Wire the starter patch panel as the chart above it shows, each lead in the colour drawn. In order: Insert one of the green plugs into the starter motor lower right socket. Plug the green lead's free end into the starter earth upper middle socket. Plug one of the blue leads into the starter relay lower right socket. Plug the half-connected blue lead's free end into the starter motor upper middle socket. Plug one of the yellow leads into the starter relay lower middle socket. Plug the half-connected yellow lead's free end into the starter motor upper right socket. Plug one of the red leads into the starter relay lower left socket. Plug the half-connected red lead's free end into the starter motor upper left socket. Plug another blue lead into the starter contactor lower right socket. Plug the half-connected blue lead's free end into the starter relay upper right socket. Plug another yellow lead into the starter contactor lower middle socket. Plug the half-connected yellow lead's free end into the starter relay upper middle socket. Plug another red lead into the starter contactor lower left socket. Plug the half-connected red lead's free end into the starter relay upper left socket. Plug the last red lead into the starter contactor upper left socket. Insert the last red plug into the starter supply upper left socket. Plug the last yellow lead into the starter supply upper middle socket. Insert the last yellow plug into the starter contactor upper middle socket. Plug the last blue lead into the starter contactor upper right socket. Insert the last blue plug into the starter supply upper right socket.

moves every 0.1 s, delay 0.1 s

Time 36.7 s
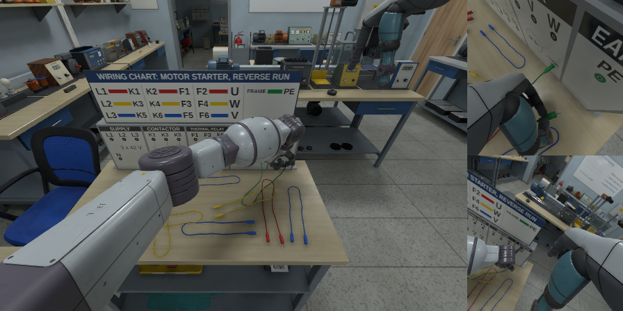C538 R575536370500600500501500600083t521486652i522625654m508554593e648546283 L555653416561579509579442479000t525457632i527432635m509444578e458581330 E500538

L504472502495479478500
L504474514497481480500
L503482526499486485500
L502491531500491490500
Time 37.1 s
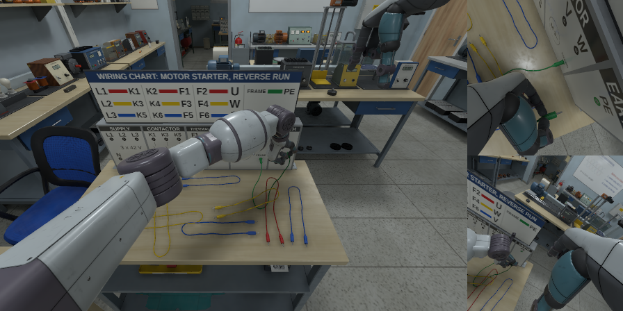C538 R575536370500600500501500600083t521486652i522625654m508554593e648546283 L557639418577559525560420505000t525457632i527432635m509444578e449585330 E500538

L502498527
L501501518
L500501508
L499500502t503486493i503513492
